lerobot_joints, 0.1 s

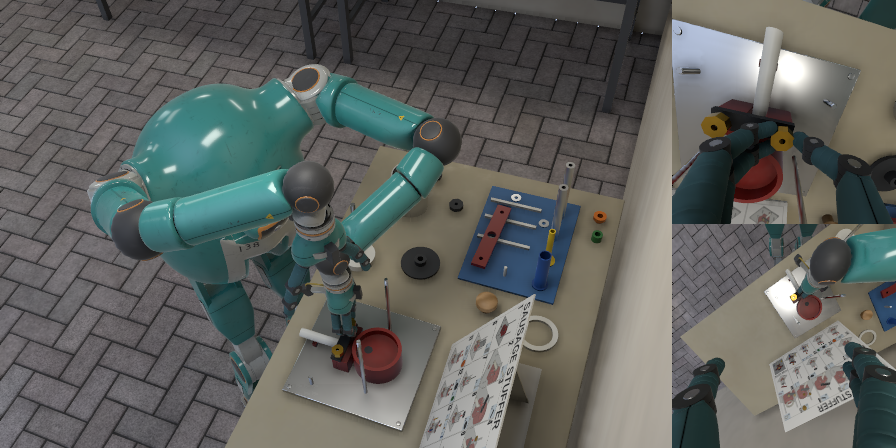R joints 134 40 -83 58 119 -109 -39, 501 -66 451, 0 0 -100, 0 100 0, 126, tips 0 -75 146, 12 74 147, -12 74 147. L joints 106 40 -94 112 -91 73 -136, 380 39 80, 3 6 -100, -65 76 2, 15, tips 0 17 145, 12 -15 145, -12 -16 146. Torso joints 466. Base. Camera 1136 -407 1463, -55 33 -77, 60 79 -10
{"right_j1.pos": 134.2, "right_j2.pos": 40.4, "right_j3.pos": -82.6, "right_j4.pos": 58.3, "right_j5.pos": 119.2, "right_j6.pos": -109.2, "right_j7.pos": -39.0, "right_grip.pos": 100, "right_thumb_x.pos": 0.0, "right_thumb_y.pos": -74.9, "right_thumb_z.pos": 145.6, "right_index_x.pos": 11.5, "right_index_y.pos": 73.6, "right_index_z.pos": 146.7, "right_middle_x.pos": -11.5, "right_middle_y.pos": 73.6, "right_middle_z.pos": 146.7, "left_j1.pos": 105.5, "left_j2.pos": 40.0, "left_j3.pos": -94.4, "left_j4.pos": 112.4, "left_j5.pos": -91.1, "left_j6.pos": 72.6, "left_j7.pos": -135.6, "left_grip.pos": 12, "left_thumb_x.pos": 0.0, "left_thumb_y.pos": 16.8, "left_thumb_z.pos": 145.1, "left_index_x.pos": 11.5, "left_index_y.pos": -15.4, "left_index_z.pos": 145.5, "left_middle_x.pos": -11.5, "left_middle_y.pos": -15.9, "left_middle_z.pos": 146.4, "t1.pos": 465.5, "forward.pos": 0.0, "left.pos": 0.0, "turn_left.pos": 0.0}

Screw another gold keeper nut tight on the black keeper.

{"right_j1.pos": 134.0, "right_j2.pos": 40.4, "right_j3.pos": -82.6, "right_j4.pos": 58.3, "right_j5.pos": 119.1, "right_j6.pos": -109.1, "right_j7.pos": -39.1, "right_grip.pos": 100, "right_thumb_x.pos": 0.0, "right_thumb_y.pos": -74.9, "right_thumb_z.pos": 145.6, "right_index_x.pos": 11.5, "right_index_y.pos": 73.6, "right_index_z.pos": 146.8, "right_middle_x.pos": -11.5, "right_middle_y.pos": 73.6, "right_middle_z.pos": 146.8, "left_j1.pos": 105.9, "left_j2.pos": 39.7, "left_j3.pos": -94.9, "left_j4.pos": 112.3, "left_j5.pos": -91.2, "left_j6.pos": 72.4, "left_j7.pos": -162.9, "left_grip.pos": 11, "left_thumb_x.pos": 0.0, "left_thumb_y.pos": 16.8, "left_thumb_z.pos": 144.1, "left_index_x.pos": 11.5, "left_index_y.pos": -16.4, "left_index_z.pos": 145.5, "left_middle_x.pos": -11.5, "left_middle_y.pos": -16.9, "left_middle_z.pos": 146.4, "t1.pos": 466.0, "forward.pos": 0.0, "left.pos": 0.1, "turn_left.pos": 0.0}
